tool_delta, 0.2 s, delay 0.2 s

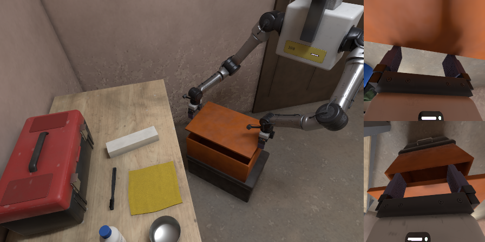R 22 1098 1175, -5 100 4, 56 0 83, 94. L 437 1104 894, 4 100 -4, 56 1 83, 94. Base. Camera 1629, -5 71 71, 100 6 0

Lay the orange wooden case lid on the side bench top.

R513515422501496499501 L535518411499505499500 B500500500
